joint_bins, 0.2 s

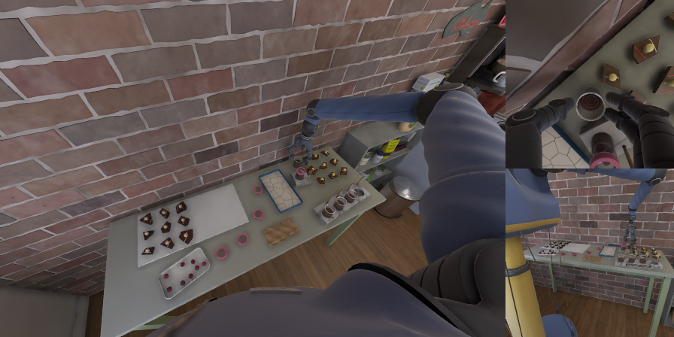R joints 84 48 -111 80 -60 -1 -117, 844 -456 76, 8 1 -100, -51 -86 -5, 51, tips 0 -37 176, 15 36 178, -15 37 178. Torso joints 921. Base. Camera 135 -24 883, 64 -12 -76, -19 -98 0

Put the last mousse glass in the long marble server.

127 128 128 128 129 127 128 79 128 131 128 128 125 128 128 125 128 128 128 128 128
